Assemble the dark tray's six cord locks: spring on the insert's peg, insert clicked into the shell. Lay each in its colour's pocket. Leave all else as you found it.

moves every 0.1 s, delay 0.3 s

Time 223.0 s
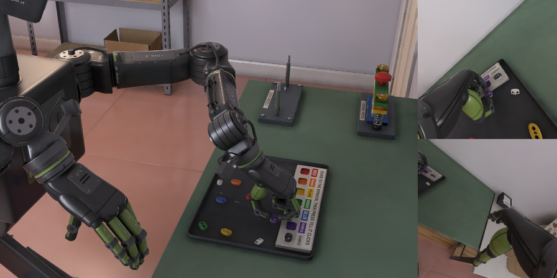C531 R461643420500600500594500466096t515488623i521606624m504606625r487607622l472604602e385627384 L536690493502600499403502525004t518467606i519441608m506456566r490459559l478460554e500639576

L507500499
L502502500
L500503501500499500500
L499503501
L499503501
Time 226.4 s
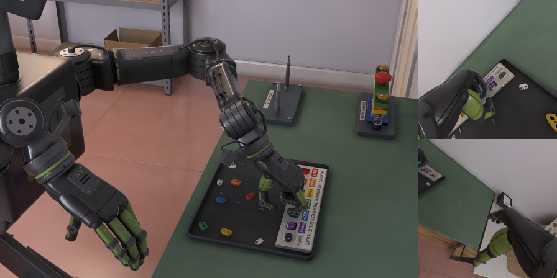C531 R461643420500600500594500466096t515488623i521606624m504606625r487607622l472604602e384626384 L535687500502600498415503552010t518471606i517435608m506457574r490460566l479461560e496638592

L472501531500533500500
L472504532500533500500
L473508532500533501500
L473510531500533501500
L476510527500529501500
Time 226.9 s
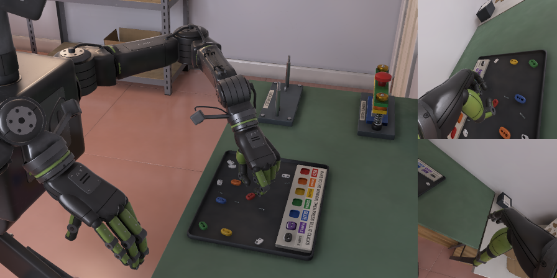C531 R461643421500600500594500466096t515488623i521606624m504606625r487607622l472604602e384626384 L521686517502600497460503592010t518471606i517435608m506457574r490460566l479461560e484640613

L482508520500521501500
L490505512500513501500
L496501504
hold
hold
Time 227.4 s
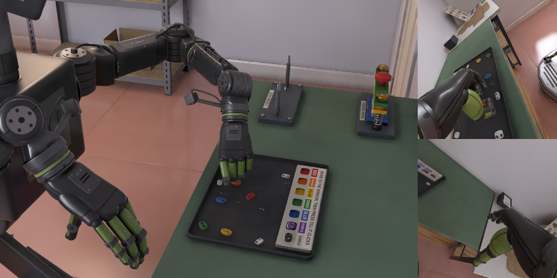C531 R461643421500600500594500466096t515488623i521606624m504606625r487607622l472604602e384626384 L509691531500600496509504600010t518471606i517435608m506457574r490460566l479461560e477643621

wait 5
L500500500
hold
hold
L499500500
L495502500500501500500
L492504500
L494505501501501500500
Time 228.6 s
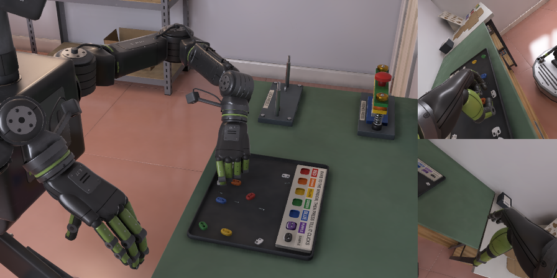C531 R461643421500600500594500466096t515488623i521606624m504606625r487607622l472604602e384626384 L509691531500600496511504599010t518471606i517435608m506457574r490460566l479461560e478643621

L497505501
L499504500
L500502500e500496501
L500501500e501497499
hold
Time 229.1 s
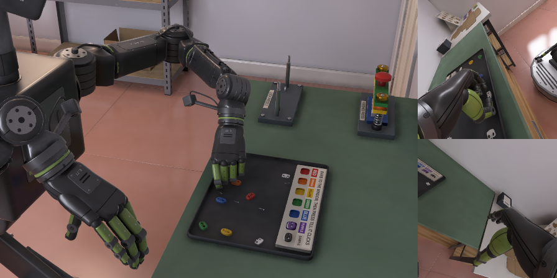C531 R461643421500600500594500466096t515488623i521606624m504606625r487607622l472604602e384626384 L506694531499600497513503599010t518471606i517435608m506457574r490460566l479461560e477644621

hold
hold
hold
hold
hold
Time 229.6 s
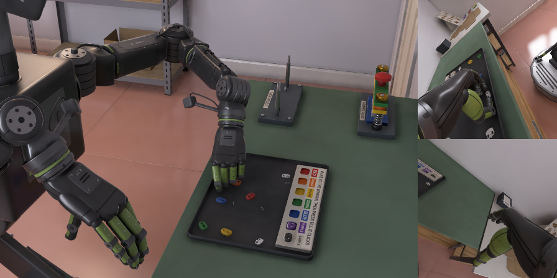C531 R461643421500600500594500466096t515488623i521606624m504606625r487607622l472604602e384626384 L506695531499600497513503599010t518471606i517435608m506457574r490460566l479461560e477643621

Li500499500
hold
hold
hold
hold
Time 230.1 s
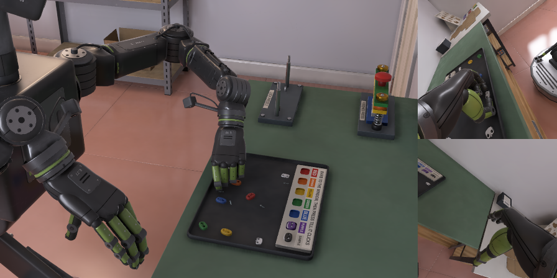C531 R461643421500600500594500466096t515488623i521606624m504606625r487607622l472604602e384626384 L506695531499600497513503599010t518471606i518435608m506457574r490460566l479461560e477643621

hold
hold
hold
hold
hold
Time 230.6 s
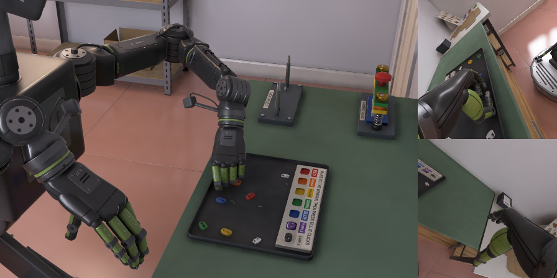C531 R461643421500600500594500466096t515488623i521606624m504606625r487607622l472604602e384626384 L506695531499600497513503599011t518471606i518435608m506457574r490460566l479461560e477643621

hold
hold
Lt499500500
hold
Lt499500501
